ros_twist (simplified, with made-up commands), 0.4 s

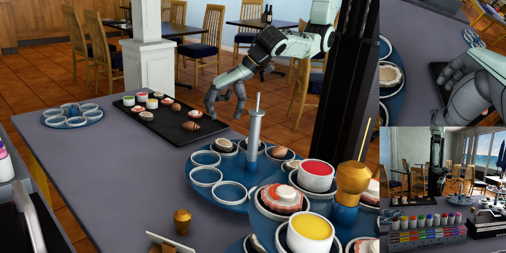R 512 154 114, 0 1 -100, 91 -40 0, 52, tips 19 20 149, 31 92 150, 8 92 150, -13 48 79. Base. Camera 903 1034 517, -27 -86 -43, -96 29 1

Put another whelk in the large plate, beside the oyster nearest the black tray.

twist: {linear: {x: 0.031, y: -0.060, z: -0.014}, angular: {x: 0.00, y: 0.00, z: -0.71}}
gripper: {position: 0.052}
thumb: {thumb_x: 0.000, thumb_y: 0.000, thumb_z: 0.000}
index: {index_x: 0.000, index_y: 0.000, index_z: 0.000}
middle: {middle_x: 0.000, middle_y: 0.000, middle_z: 0.000}
ring: {ring_x: 0.000, ring_y: 0.000, ring_z: 0.000}
cmd_vel: {linear: {x: 0.000, y: 0.000}, angular: {z: 0.000}}
